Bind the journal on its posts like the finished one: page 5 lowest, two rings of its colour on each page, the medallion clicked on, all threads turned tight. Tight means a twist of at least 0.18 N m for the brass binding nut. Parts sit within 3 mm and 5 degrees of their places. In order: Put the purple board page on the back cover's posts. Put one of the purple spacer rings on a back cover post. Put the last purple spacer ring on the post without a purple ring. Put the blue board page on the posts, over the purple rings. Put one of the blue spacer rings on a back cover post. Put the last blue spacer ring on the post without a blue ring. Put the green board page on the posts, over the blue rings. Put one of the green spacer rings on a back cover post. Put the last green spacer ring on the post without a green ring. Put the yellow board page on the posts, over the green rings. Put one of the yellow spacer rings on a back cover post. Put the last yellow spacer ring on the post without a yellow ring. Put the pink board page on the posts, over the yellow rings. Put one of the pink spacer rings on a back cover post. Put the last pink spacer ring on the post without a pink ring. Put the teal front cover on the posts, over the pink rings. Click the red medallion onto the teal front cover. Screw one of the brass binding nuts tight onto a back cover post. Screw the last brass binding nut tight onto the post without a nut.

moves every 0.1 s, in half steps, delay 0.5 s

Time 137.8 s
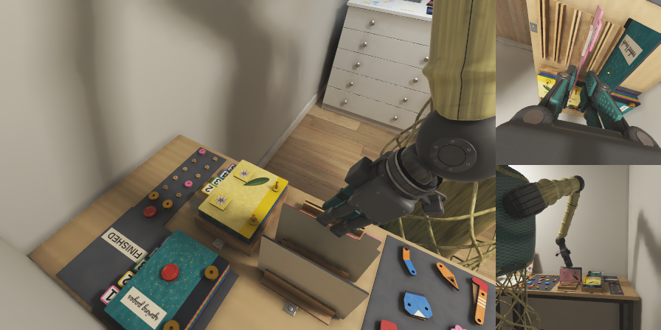C546 R537601313471594519448501415019e533441354

R504500499500500500481
R501500499
hold
hold
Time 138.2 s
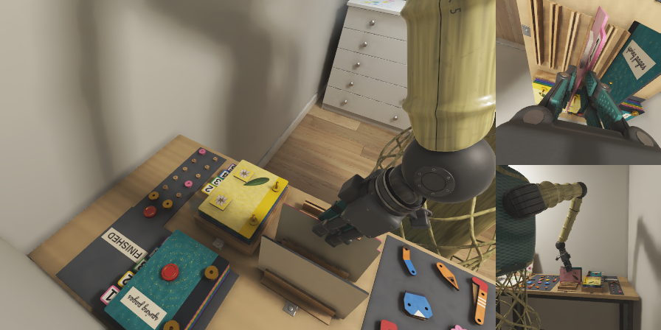C546 R537607313471594518448500415019e528448355

hold
hold
R501470501
R501438501e503452528
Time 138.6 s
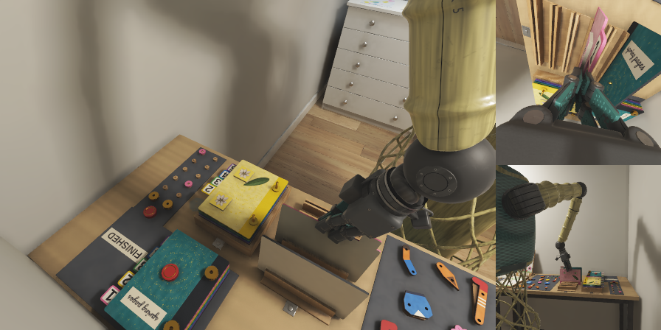C546 R537607313471594518448500415002e528448355

R501410501e503434545
R499400501e503430554
R489406509501506493500
R476424516503512486500
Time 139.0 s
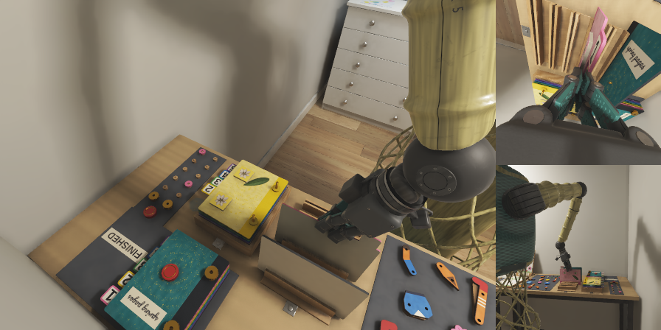C546 R537605313470594518448500415002e529446356

R464458529507518479500
R455486534507522473500e433530589
R451500536507524470500e428548591
R451502539507524470500e436552586
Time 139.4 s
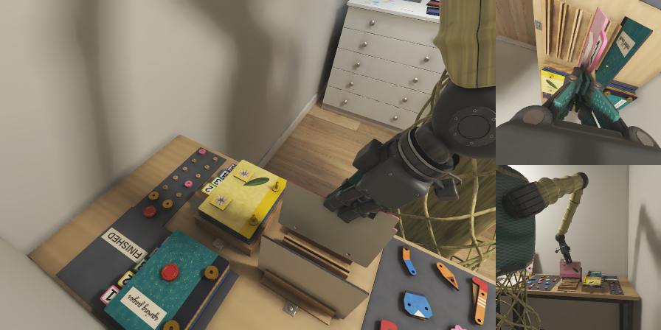C546 R537585314472594519447501415002e529432367

R455502537508524472500e446552578
R457500536508524472500
R457504533508524472500
R457510533508524472500
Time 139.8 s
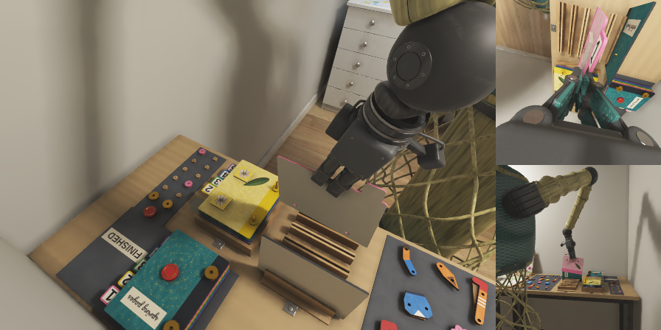C546 R528579321494597525436515425002e516435386

R457518533508524472500
R459522533507522473500
R461524532505522472500e469570546
R462524530507524470500e474570544
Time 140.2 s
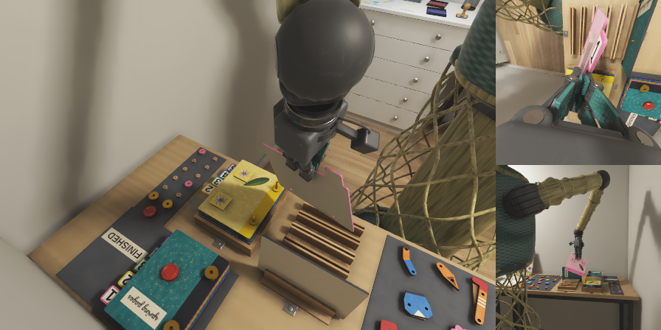C546 R518580329520594530429534438002e506446402

R462524530508524472500e478570534
R464526529508524472500
R464524526508524472500
R465524527507524473500
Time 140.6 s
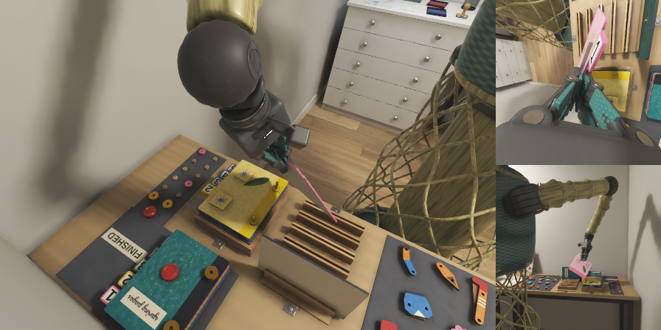C546 R509584336544585529429552453002e499460413

R466522526507524473500
R468522524507524470500
R469522523507522470500
R471524522508522472500
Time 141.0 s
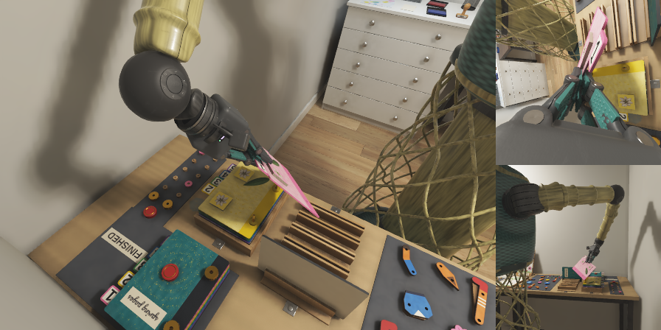C546 R500589342566571523435570469002e495475419

R472524520508524472500
R475522520508524472500
R476522519505524472500
R478522514505524472500
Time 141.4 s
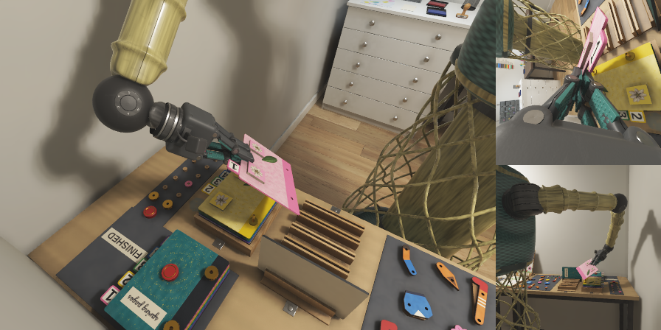C546 R493594348583554513448584483002e493489423

R482522513507524470500
R485522510508522472500
R489520509507520476500
R493514504504516482500
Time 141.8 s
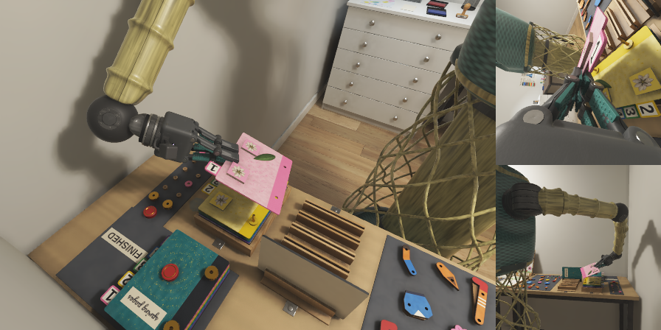C546 R487599352594535499465594496002e493504425

R497508503501508490500
hold
hold
R503498497
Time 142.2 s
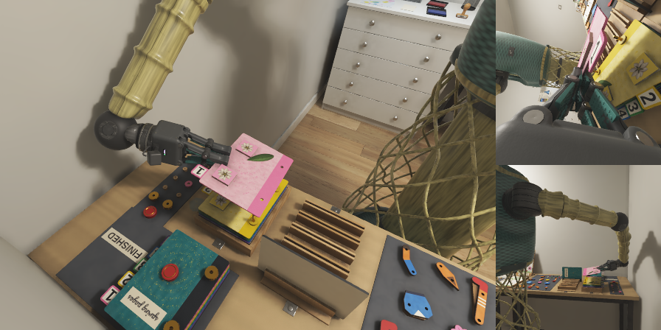C546 R483604355598516484485599505002e494517426

hold
hold
hold
R500522500501500499500
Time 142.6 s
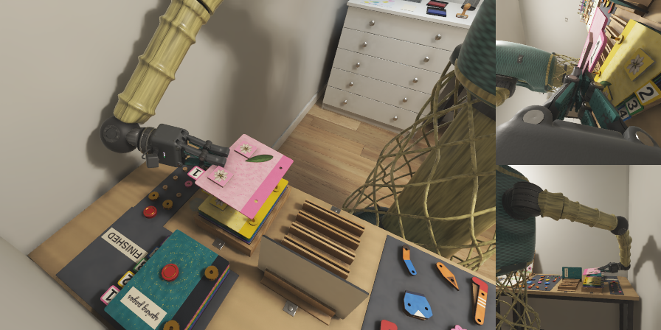C546 R482605355598511481490599506002e495520427

R497542500
R499550499500500497500
R499542499
R501532499
R501524499
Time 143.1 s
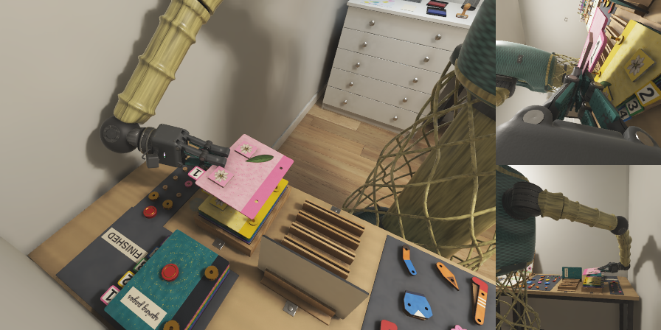C546 R482605355598511481490599506002e495521426

R501518499
R503516500
R503510500
R501504499
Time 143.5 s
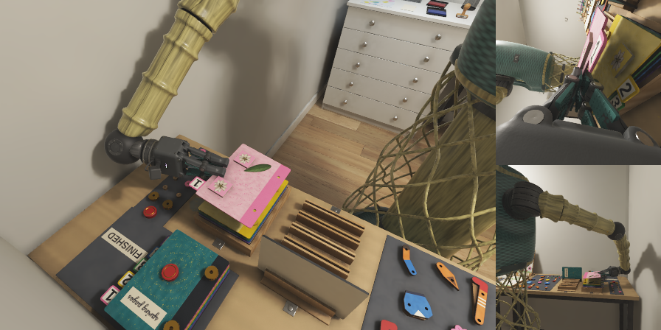C546 R482615355598510481491599506002e498530421

hold
hold
hold
hold
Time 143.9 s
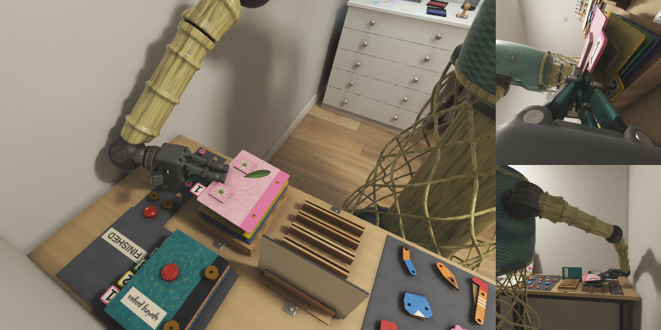C546 R482619355598510481491599506002e499534419

R501510499
R501518499
R503514500
hold
hold
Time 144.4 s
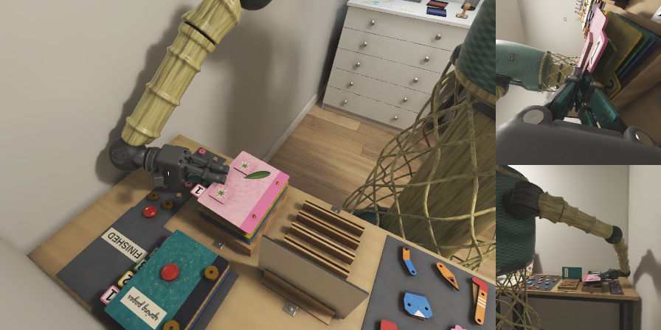C546 R482619355598510481491599506002e499534419

hold
R494494503506500508510e493482516
R489488506512500517500
R483486512516500524500
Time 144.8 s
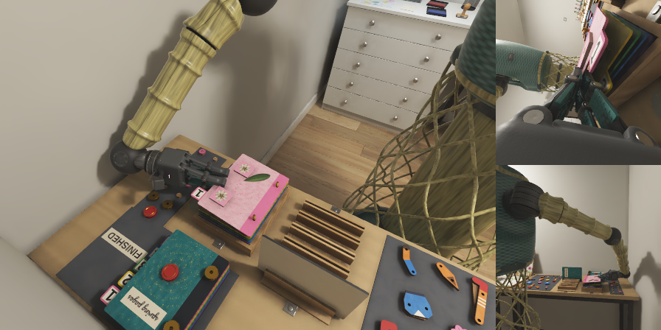C546 R482622355598510481491599506002e500536418

R482492513517500528500
R480492512517500531500
R482490510519500532500
R485482510519500532500
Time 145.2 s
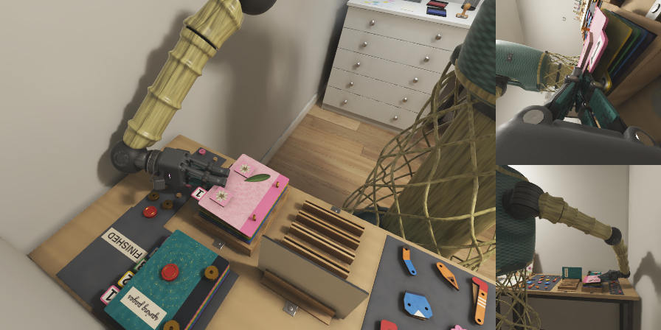C546 R481621355597515481487599509012e498532421

R485476510519500532518
R486474511519500532500
R486476514519500532500
R489488526515502534500
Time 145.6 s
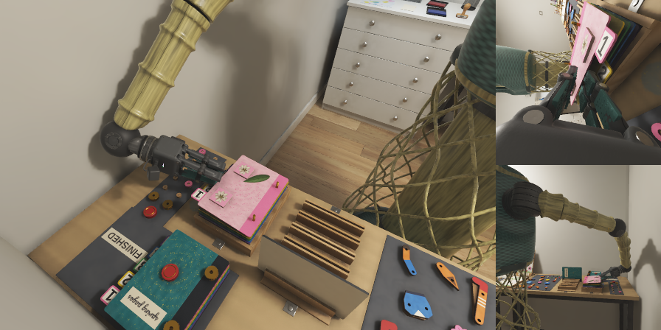C546 R477620358592536484467592521016e494517425

R488502538509504534500
R488512547506506534500
R486516548506506537500
R488516550506504537500
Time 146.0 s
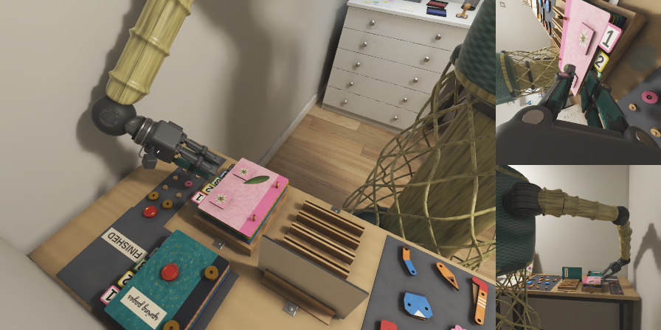C546 R474615360580559491447578534034e493498428

R488514550506504537500e509442531
R488514550508506535500e510444524
R488514550508506535500e510446515
R486514548506506537500e510446501
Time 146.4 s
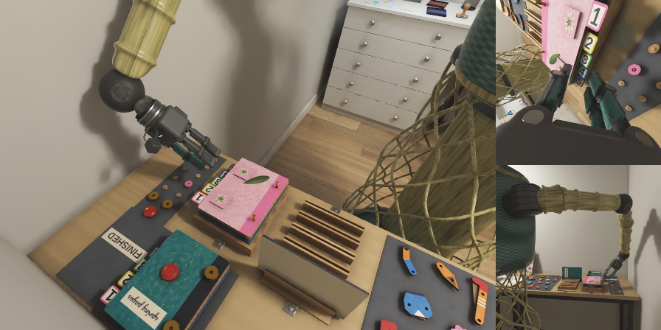C546 R471616369563578493431560541034e493484436

R486516548506506537500
R488514550508504535500
R489512548506504534500
R489510540505504530500
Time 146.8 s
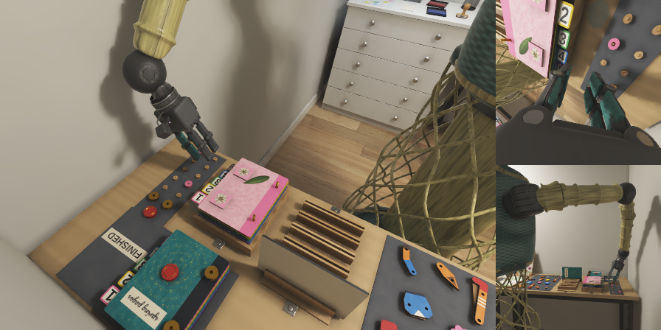C546 R469620380539592495419537546034e495472441

R490508530505504524500
R495504517
hold
hold
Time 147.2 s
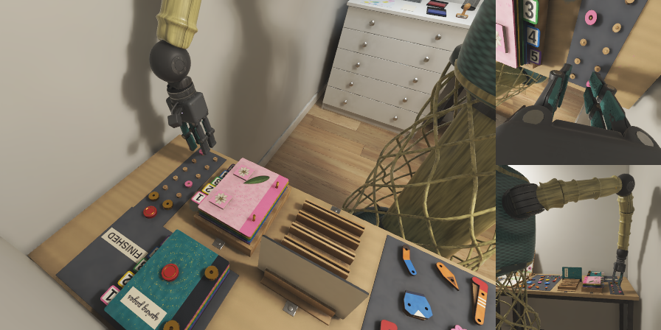C546 R466623390514599498415513550034e497461436

hold
hold
hold
hold
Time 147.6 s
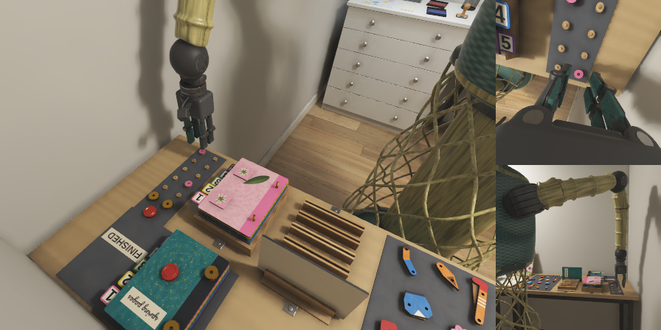C546 R464625396500600499415500552034e499456428

hold
R501518499501500501493
R501536499
R501540499
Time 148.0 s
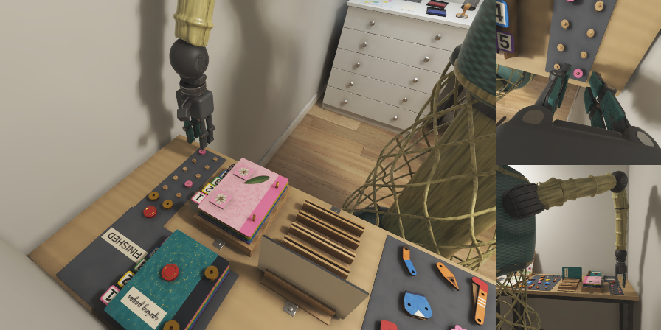C546 R464625396500600500415500552034e499456428

R500536500
R501530501
R503524500
R501512499
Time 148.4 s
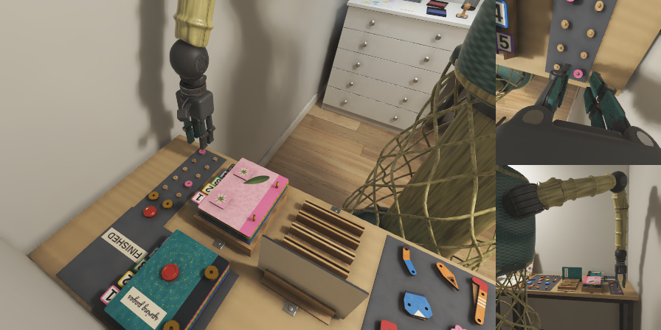C546 R464628396500600500415500552027e498459425

hold
hold
R503500500500500500485
hold
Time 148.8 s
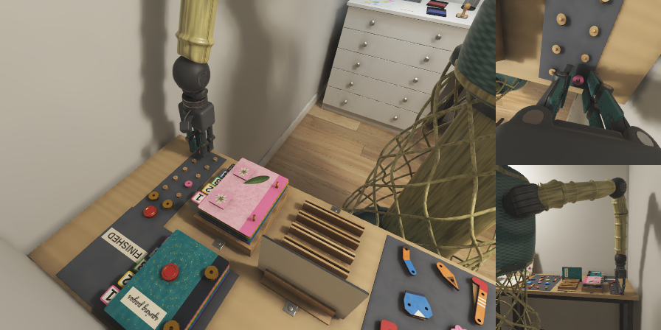C546 R464635396500600500415500552027e496465423

hold
hold
R500498500
hold
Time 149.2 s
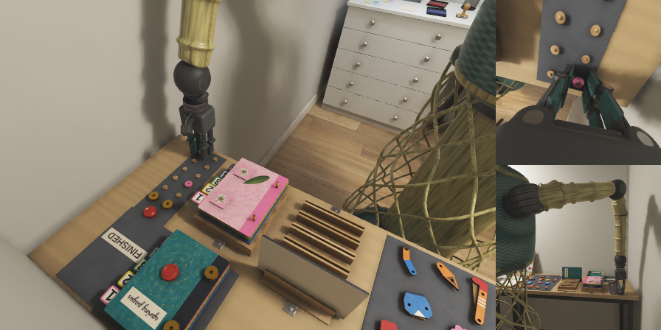C546 R464636396500600500415500552027e496466423

hold
hold
R503472497
R508446491
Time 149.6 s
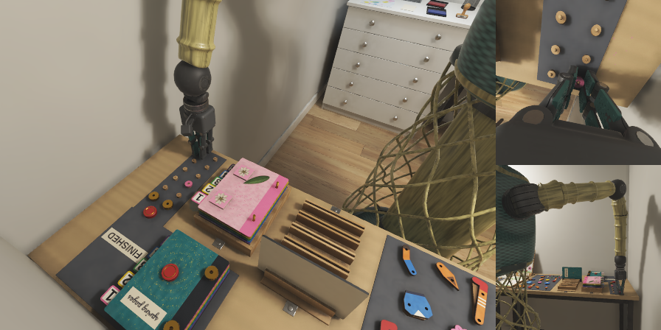C546 R464636396500600500415500552015e496466423

R529434473
R556440454
R569448441e529438436
R574454435
R576462434
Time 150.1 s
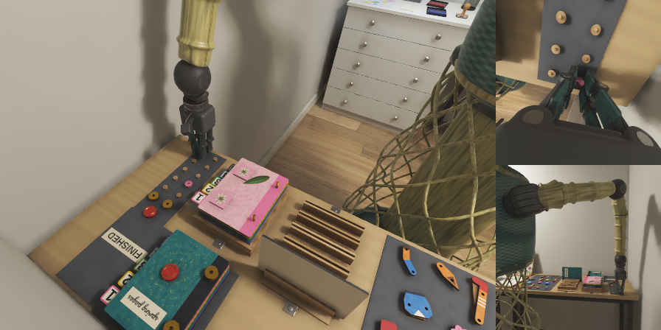C546 R465632396500600500415500552015e498460423

R577466433
R580472433
R581476431
R580480430
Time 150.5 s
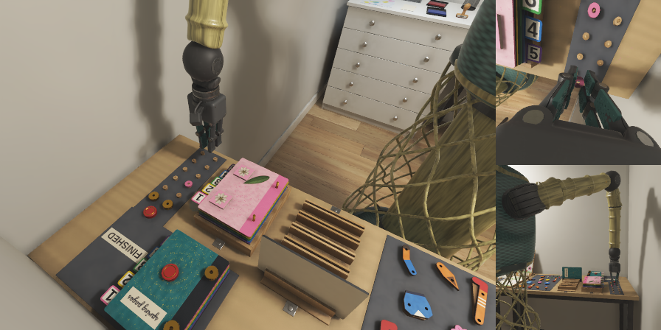C546 R476620386499600500415499552015e504447410

R578480431
R573480437
R566482444
R550486457
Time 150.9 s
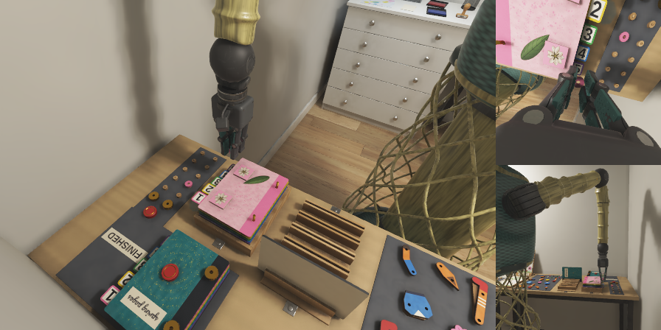C546 R493613371499600500415499552015e513438390

R534492471
R515496484
hold
hold
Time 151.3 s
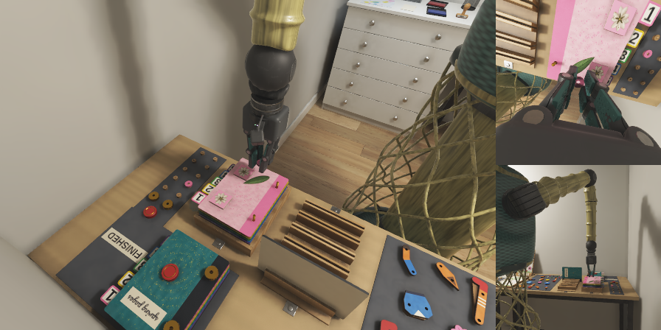C546 R510609357499600500415499552015e525433372

hold
hold
hold
hold
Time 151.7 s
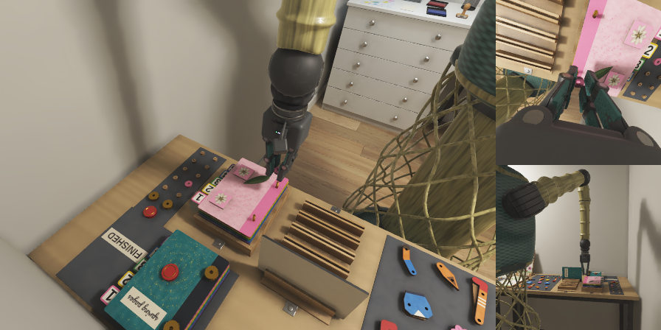C546 R516608351500600501415500552015e528432368

R501522501
R504542501
R504544499
R503532497
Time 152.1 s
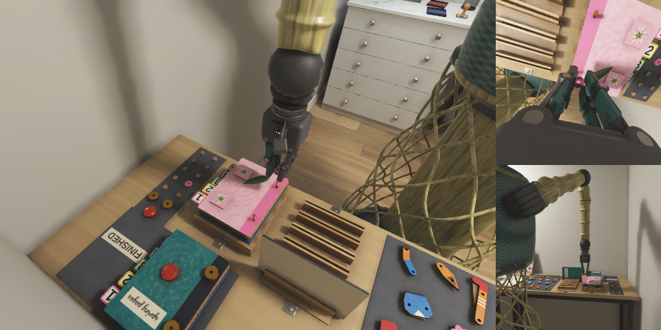C546 R516608352500600500415500552015e528432369

R503522500
R501518501
R499510501
R500504500
